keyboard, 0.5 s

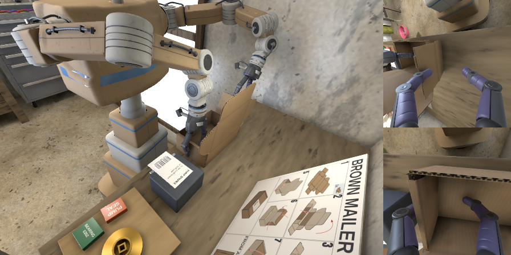R 43 493 454, 2 99 -15, 64 10 76, 62, tips 0 -39 146, 0 40 147. L 228 398 666, -35 85 -38, 57 52 64, 60, tips 0 39 146, 0 -38 147. Base. Camera 1357, 4 65 76, 100 -7 0

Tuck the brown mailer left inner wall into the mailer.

R> x15 index 0 -1 -1 L> a46 f2 s51 k7 j6
